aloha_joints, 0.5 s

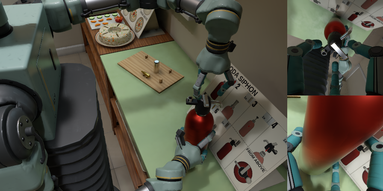R joints 8 7 -21 92 -131 35 -148, 548 2 100, 70 67 -24, 69 -72 0, 110, tips 0 -77 146, 48 30 148, -47 29 148. L joints 96 14 -89 81 -122 113 4, 540 27 329, 0 0 -100, 89 -45 0, 65, tips 0 40 147, 36 -20 147, -35 -20 146. Torso joints 442. Base. Camera 243 -505 850, 13 71 -69, 98 -18 0
[1.669, 0.237, -1.561, 1.411, -2.130, 1.972, 0.062, 0.46, 0.000, 0.040, 0.147, 0.036, -0.020, 0.147, -0.035, -0.020, 0.146, 0.132, 0.126, -0.366, 1.600, -2.295, 0.608, -2.592, 0.77, 0.000, -0.077, 0.146, 0.048, 0.030, 0.148, -0.047, 0.029, 0.148, 0.442, 0.000, 0.000, 0.000]

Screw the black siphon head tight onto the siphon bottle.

[1.571, 0.224, -1.399, 1.408, -2.356, 2.165, 1.243, 0.46, 0.000, 0.040, 0.147, 0.036, -0.020, 0.147, -0.034, -0.020, 0.146, 0.132, 0.128, -0.368, 1.597, -2.280, 0.598, -2.602, 0.67, -0.001, -0.056, 0.150, 0.049, 0.016, 0.148, -0.045, 0.015, 0.147, 0.442, 0.000, 0.000, 0.000]
